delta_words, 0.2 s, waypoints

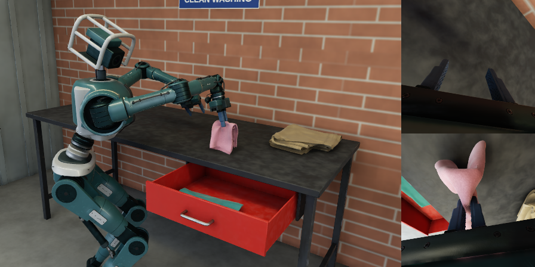R 127 445 1643, 26 94 -21, 62 0 78, 10. L -9 467 1972, 39 79 48, 92 -30 -27, 70. Base. Camera 1377, 1 29 96, 100 -3 0

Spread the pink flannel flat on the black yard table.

R left 1 up 15 near 3 tipaway 0 close 4 L right 0 B500500500
